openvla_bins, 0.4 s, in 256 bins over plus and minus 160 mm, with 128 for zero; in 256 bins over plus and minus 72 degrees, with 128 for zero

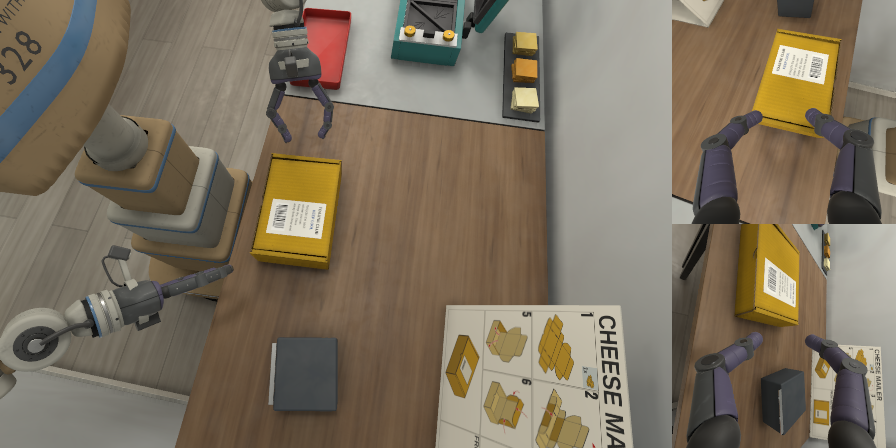R -201 82 571, 72 -25 64, 62 -18 -76, 50, tips 0 -34 146, 0 33 147. L -62 -178 660, 10 87 49, -99 13 -3, 50, tips 0 34 146, 0 -33 147. Base. Camera 724, -2 -33 -94

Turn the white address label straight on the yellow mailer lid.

127 126 128 128 128 128 102 128 128 128 128 128 128 129 127 129 128 128 128 102 128 128 128 128 128 128 128 128 128
